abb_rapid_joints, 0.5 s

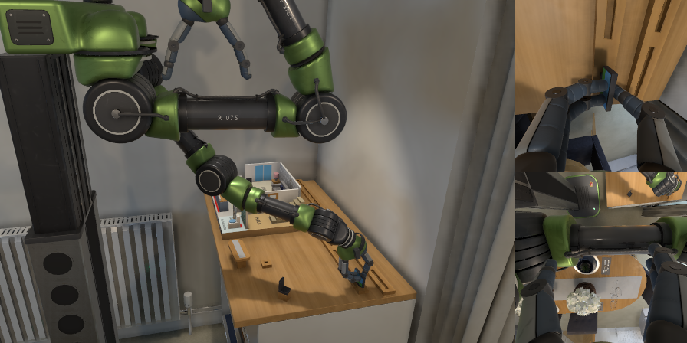R joints 4 80 131 3 109 -2, 243 -240 1540, 0 0 -100, 100 0 0, 126, tips 0 -75 146, 12 74 147, -12 74 147. L joints -32 35 44 -45 -38 -121, 693 -88 889, 25 0 -97, 97 0 25, 3, tips 0 20 146, 12 0 136, -12 0 137. Torso joints 736. Base. Camera 169 -982 1636, 21 90 -37, 97 -22 1
T_ROB_R: MoveAbsJ [4.5,80.4,131.2,3.0,108.6,-2.5], vmax, fine, tool0;
T_ROB_R: g_MoveTo 126.1;
T_ROB_R: Set_thumb [0.0,-74.8,145.6];
T_ROB_R: Set_index [11.5,73.6,146.7];
T_ROB_R: Set_middle [-11.5,73.6,146.7];
T_ROB_L: MoveAbsJ [-32.5,35.2,43.6,-45.3,-38.1,-121.4], vmax, fine, tool0;
T_ROB_L: g_MoveTo 2.8;
T_ROB_L: Set_thumb [0.0,20.3,146.2];
T_ROB_L: Set_index [11.5,0.4,136.5];
T_ROB_L: Set_middle [-11.5,0.4,136.5];
Set_torso [735.7];
Set_base [0.0,0.0,0.0];

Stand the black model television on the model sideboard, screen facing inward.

T_ROB_R: MoveAbsJ [4.5,80.4,131.2,3.0,108.5,-2.5], vmax, fine, tool0;
T_ROB_L: MoveAbsJ [-32.3,31.6,55.2,-40.3,-44.3,-128.5], vmax, fine, tool0;
T_ROB_L: g_MoveTo 0.0;
T_ROB_L: Set_thumb [0.0,9.0,142.3];
T_ROB_L: Set_index [11.5,8.7,130.7];
T_ROB_L: Set_middle [-11.5,8.7,130.7];
Set_base [0.0,-0.1,0.0];
